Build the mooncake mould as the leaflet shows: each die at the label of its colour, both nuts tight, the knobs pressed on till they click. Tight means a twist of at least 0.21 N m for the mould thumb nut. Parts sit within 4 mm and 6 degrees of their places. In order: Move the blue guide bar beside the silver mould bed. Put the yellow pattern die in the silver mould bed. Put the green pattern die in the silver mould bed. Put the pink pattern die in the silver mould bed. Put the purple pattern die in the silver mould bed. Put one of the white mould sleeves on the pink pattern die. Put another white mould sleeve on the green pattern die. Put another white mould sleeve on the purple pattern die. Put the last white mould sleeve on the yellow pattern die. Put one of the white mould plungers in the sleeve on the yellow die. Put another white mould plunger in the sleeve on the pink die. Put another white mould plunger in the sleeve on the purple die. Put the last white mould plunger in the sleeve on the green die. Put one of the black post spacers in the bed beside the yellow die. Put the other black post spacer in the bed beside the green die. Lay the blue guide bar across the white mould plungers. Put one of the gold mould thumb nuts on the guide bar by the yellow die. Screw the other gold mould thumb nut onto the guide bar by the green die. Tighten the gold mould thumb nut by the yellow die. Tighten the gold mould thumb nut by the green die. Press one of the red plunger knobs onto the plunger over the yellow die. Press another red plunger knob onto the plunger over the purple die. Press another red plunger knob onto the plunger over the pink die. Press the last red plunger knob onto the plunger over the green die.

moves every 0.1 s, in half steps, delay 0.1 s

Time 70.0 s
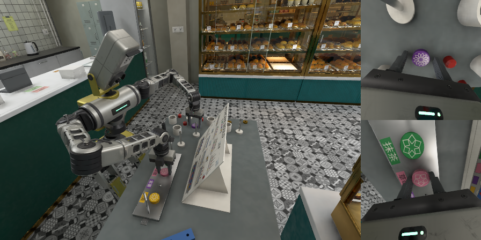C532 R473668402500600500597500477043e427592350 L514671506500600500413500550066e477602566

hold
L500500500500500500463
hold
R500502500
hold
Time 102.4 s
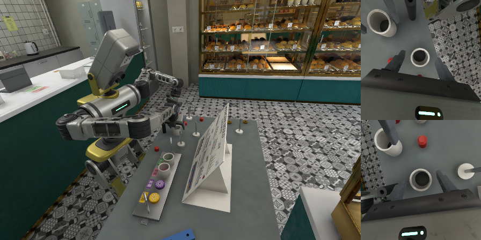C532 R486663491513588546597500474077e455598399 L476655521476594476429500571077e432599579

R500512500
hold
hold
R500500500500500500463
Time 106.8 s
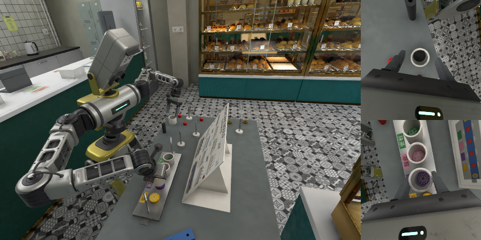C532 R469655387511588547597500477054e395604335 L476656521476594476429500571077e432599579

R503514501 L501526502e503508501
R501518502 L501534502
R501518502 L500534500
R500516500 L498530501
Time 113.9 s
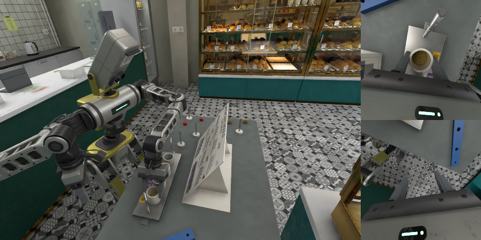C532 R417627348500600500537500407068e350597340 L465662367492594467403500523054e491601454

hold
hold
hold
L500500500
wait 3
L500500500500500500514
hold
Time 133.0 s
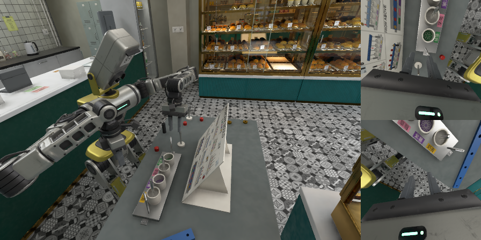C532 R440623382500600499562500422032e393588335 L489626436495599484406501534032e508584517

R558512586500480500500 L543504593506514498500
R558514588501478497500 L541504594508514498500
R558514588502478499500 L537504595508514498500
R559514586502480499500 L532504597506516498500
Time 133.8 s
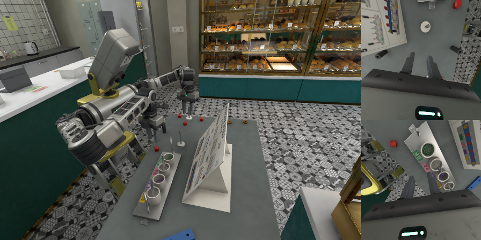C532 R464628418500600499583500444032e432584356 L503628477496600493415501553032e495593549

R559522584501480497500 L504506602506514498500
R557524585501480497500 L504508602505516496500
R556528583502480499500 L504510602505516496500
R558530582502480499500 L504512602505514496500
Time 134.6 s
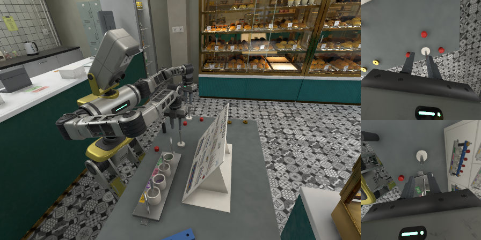C532 R489640456499600499596501472032e453590395 L505635524499600499428500570032e458603575

R512510511501496497500e505504515 L500536540502502499500
L500530521
R502502499 L501518508502500499500
hold
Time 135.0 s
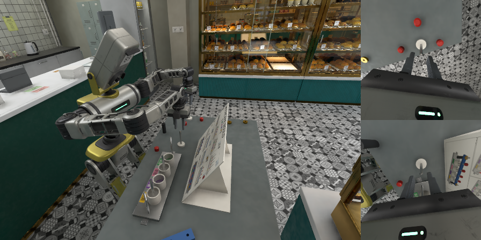C532 R491642458500600500597500474032e454590396 L506642532500600500429500571032e452603577

L500502500
hold
hold
hold
R500508500
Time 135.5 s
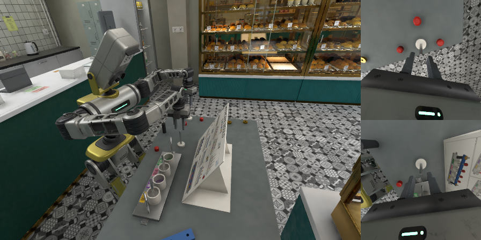C532 R491642458500600500597500474032e454590396 L506642532500600500429500571032e452603577

R500516500
R501528497
R501538497
R500540500
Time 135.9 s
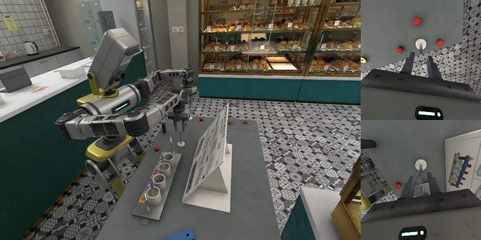C532 R492648458500600500597500474032e454593396 L506642532500600500429500571032e452603577

R498536501
R500524500
R500514500
hold
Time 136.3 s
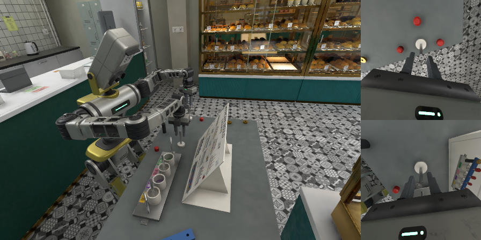C532 R491654458500600500597500474032e454596396 L506642532500600500429500571032e452603577

R500502500
R500500500500500500468
hold
hold
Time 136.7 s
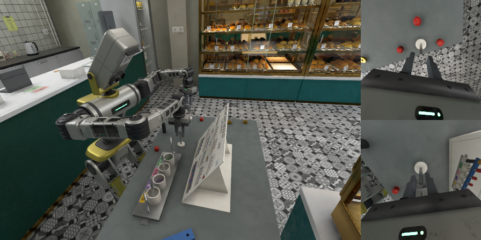C532 R491654458500600500597500474009e454596396 L506642532500600500429500571032e452603577

hold
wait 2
R500488500
R499474496
R496454489
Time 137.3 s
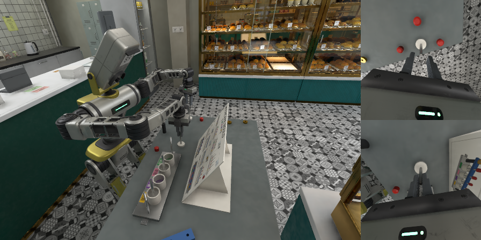C532 R491652458500600500597500474009e454595396 L506642532500600500429500571032e452603577

R494436481
R492420469
R489410459
R485408454
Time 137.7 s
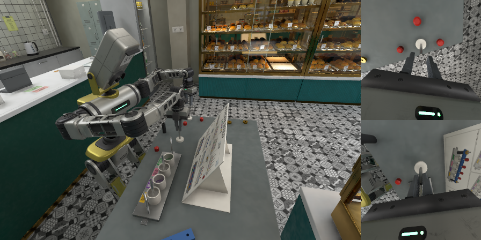C532 R490640454500600500597500474009e453589392 L506642532500600500429500571032e452603577

R485410452
R484418444e472450461
R481430435e464446453
R475450424498498501500e460462442
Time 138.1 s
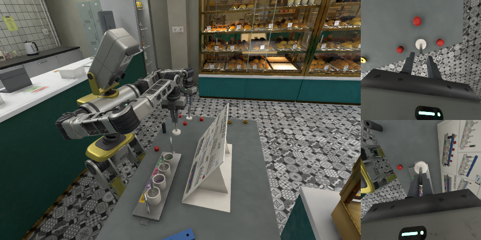C532 R487620443500600500597500474009e448578383 L506642532500600500429500571032e452603577

R474470414e452470431
R472488406e449484426
R470500400501498502500e445502421
R469506399
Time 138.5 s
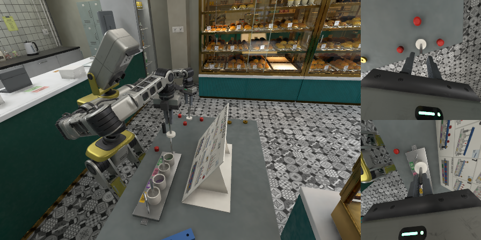C532 R481612424501600500597499475009e437572368 L506642532500600500429500571032e452604577

R469508399
R471516404
R474528414
R478548427
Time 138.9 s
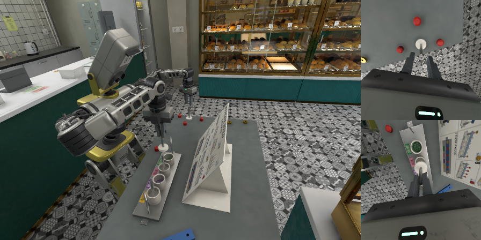C532 R474615402500600500597500476009e424576352 L506642532500600500429500571032e452604577

R482566439500498500500
R486572456
R490566470
R494550483
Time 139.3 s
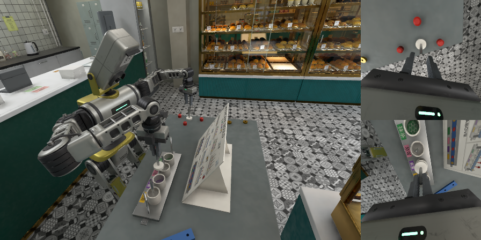C532 R469630387500600500597500477009e413587342 L505642532500600500429500571032e452604577

R497532490
R499516496
hold
hold
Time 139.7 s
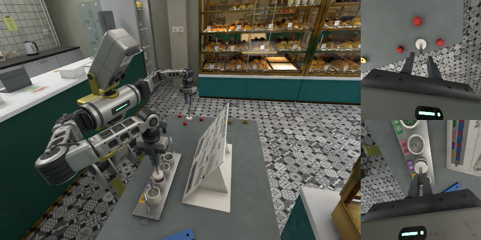C532 R468636385500600500597500477009e412589341 L506642532500600500429500571032e452604577

hold
hold
R502504499 L500508500
R502508499 L501516502
R499514498 L501528502
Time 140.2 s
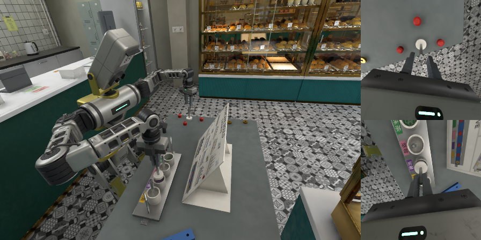C532 R469637385500600500597500477009e412590341 L506644532500600500429500571032e452603577

R499518498 L500538500
R500518500 L498540501
R500516500 L498536501
R500518500e500502500 L500524500
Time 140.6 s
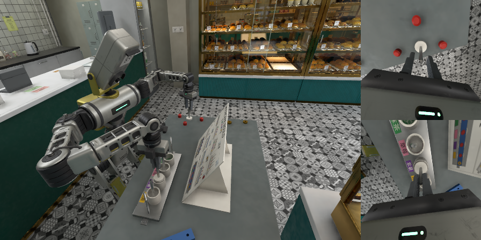C532 R469641385500600500597500477009e412591341 L505652532500600500429500571032e450603577

R500524500e500502500 L500514500
R500524500
R500524500 L500502500500500500468
R500518500
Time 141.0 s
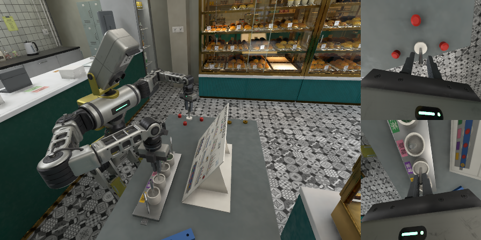C532 R469646385500600500597500477009e412593340 L505654532500600500429500571020e450603577

R500510500
hold
hold
hold
R500502500500500500514 L501490497
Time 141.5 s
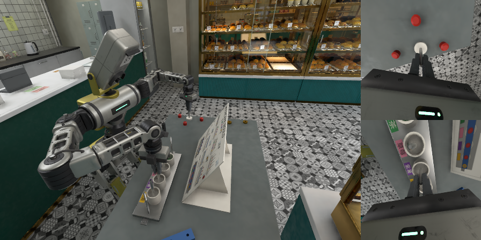C532 R469647385500600500597500477009e412593340 L505654532500600500429500571009e450603577

R500500500 L500478494
R500490500 L499470477500496500500
R500476500 L497464459500494500500
R499456498 L497460438500492500500
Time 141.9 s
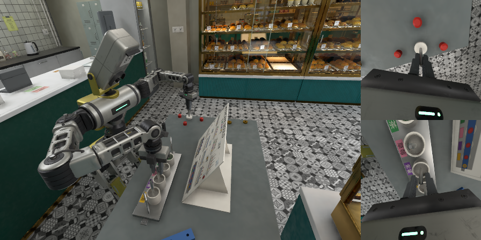C532 R469647385500600500597500477023e412593340 L505650530500600500428500570009e452602577

R494442496500504500500 L497462419500490500500
R484434488500510500500 L495468407500488500500
R472436480500514500500 L493470401498488501500
R458450469500522500500 L494474399498488501500
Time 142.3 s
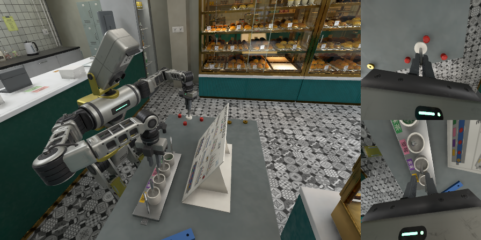C532 R467635384500600500596500473023e410588340 L505642513500600501423500564009e467600572

R447464460501528502500 L494478399500488500500
R439476455501532502500 L494484399500488500500
R436484451498534501500 L494486399498486501500e580476422
R434486452498534501500 L494488397498486501500
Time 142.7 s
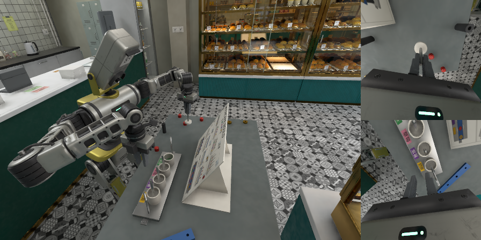C532 R454625374500600500587500452023e393586335 L503637487500600501417499556009e491596554

R436486451500534500500 L496488396499486498500
R436488451501534502500 L496490396500488500500
R436488451501536502500 L494488397498488501500
R435488454500536500500 L494488399497486499500
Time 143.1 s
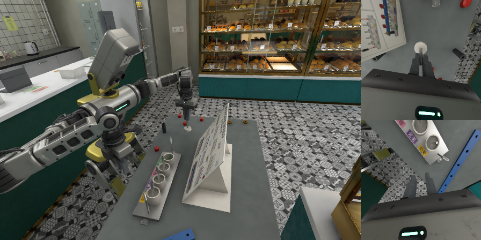C532 R441623365500600500574500433023e379588334 L502635467500600501412499548009e502592538

R435490454500534500500 L494488399499486498500e529478400
R436498453501532502500 L493490399500488500500e520476399
R441506454501532502500 L489494401498488501500
R448516462498528501500 L477498409497488499500
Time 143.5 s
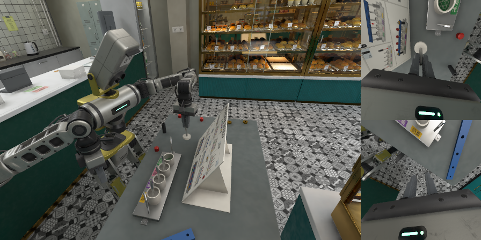C532 R427621355500600500553500415023e362592336 L500632445500600501408499539009e509588515

R459522471498522501500 L460502423499488498500
R472522480500514500500 L440506438500488500500
R486520488500508500500 L426510448498488501500
R494512496 L428512460498488501500
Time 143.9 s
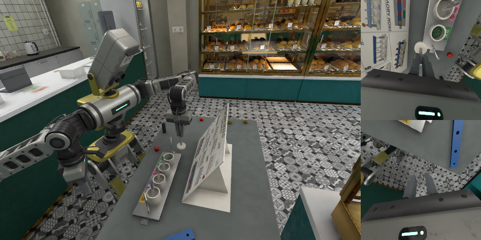C532 R417626348500600500537500407023e350597340 L489633425500600500404500529009e508586492

L438512472500492500500
L458512482500494500500
L476510491
L491506497
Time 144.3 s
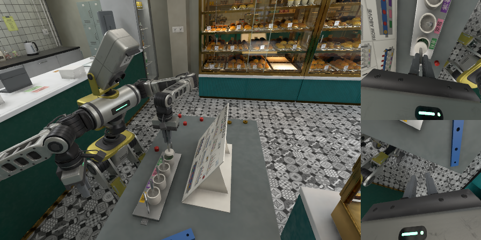C532 R417627347500600500537500407023e349597340 L478635420501600500403500523009e507585486

L497502499
hold
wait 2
L500504500
L500508500
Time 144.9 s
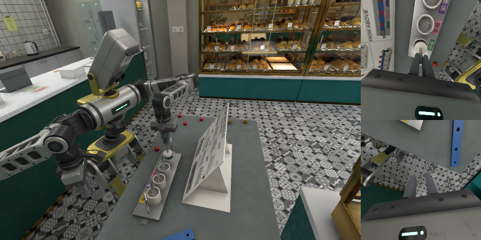C532 R417627347500600500537500407023e350597340 L477636419500600500403500523009e507586485

L502514499
L502516499
L500516500
L500516500
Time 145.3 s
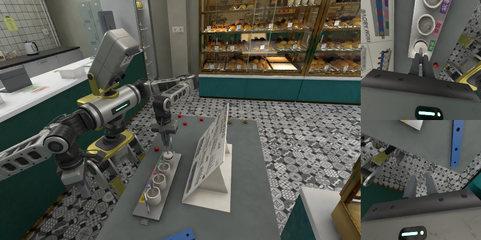C532 R417627347500600500537500407023e350597340 L477639419500600500403500523009e507588485

L500520500
L500524500
L500524500
L500522500
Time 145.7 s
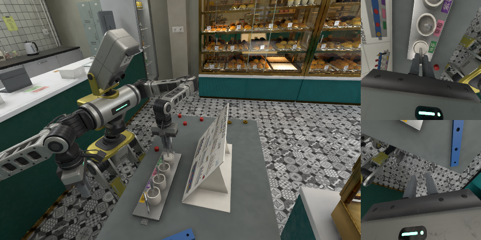C532 R417627347500600500537500407023e350597340 L477643419500600500403500523009e507590484

L501518502
L500510500
L500504500
hold
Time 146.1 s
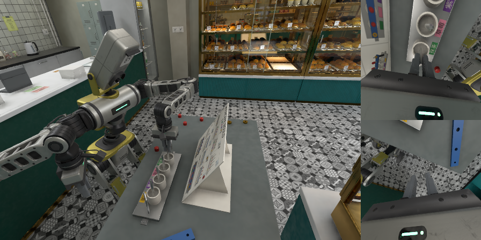C532 R417627347500600500537500407023e350597340 L477647419500600500403500523009e508592485

hold
R502492506500498500523 L500500500500500500514
R504484513 L500498500500500500537
R511480532501494497500 L500490500
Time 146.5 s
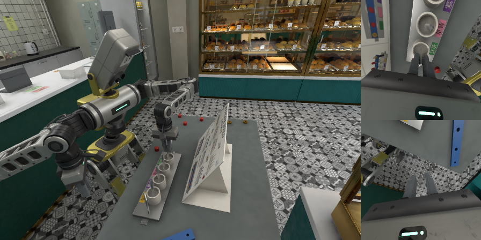C532 R417625348500600500538500407023e351597340 L477647419500600500403500523038e508592485

R519480551503488495500 L500476500
R525482572504482494500 L503456501
R529488589504478492500e541474489 L508440506
R532494597506478492500 L521430514
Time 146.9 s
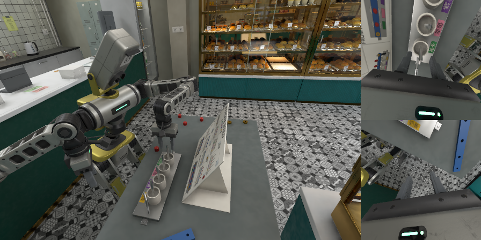C532 R422621361504600502547500412046e358593337 L477640420500600500403500523046e507587486

R532500599506478492500 L536428526498498501500e500462540
R535504600508476491500 L552438538494494502500
R535506600508476491500 L565448546489492504500
R533510603508476493500 L573456550484488503500
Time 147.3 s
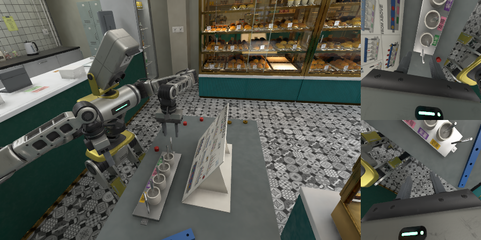C532 R429622383509599507562500422046e373586335 L486625426499600496402500520046e508582499

R533512603508476493500e590466504 L577460551480484502500
R533514601508476493500 L578462552477482501500
R533516601508476493500 L578462552475480502500
R533516601510476492500 L580462552475480502500
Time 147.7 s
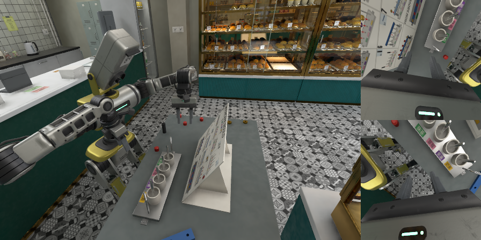C532 R436624405512598514575500434046e395579338 L504616438499598480400500508046e507585520

R535516600510478492500 L582462551475480500500
R535516600510478492500e601484547 L580460552475480500500
R533516603511476494500e598488555 L581460554476482497500
R533516601511476494500e591496561 L582460551475482495500
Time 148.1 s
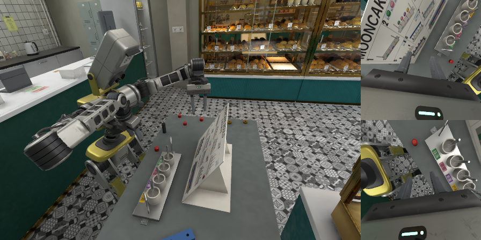C532 R444628427514597522586500448046e418576348 L522607449502592461400499492046e503588535

R533516601511476494500 L582464551475480495500
R533516601511476494500 L580476552478482497500
R533518601511476496500 L575492549480484496500
R533522601511478496500 L564522542486488496500
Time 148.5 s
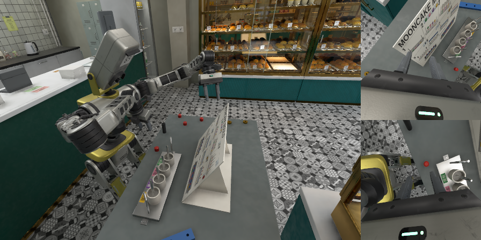C532 R449631447512595530593500463046e432577359 L538601459510585448402500480046e500590542

R532524599510478497500 L553548535491492497500
R532528597510478497500 L538570526
R532530597511478496500 L523586518
R531532595511478496500 L511592507
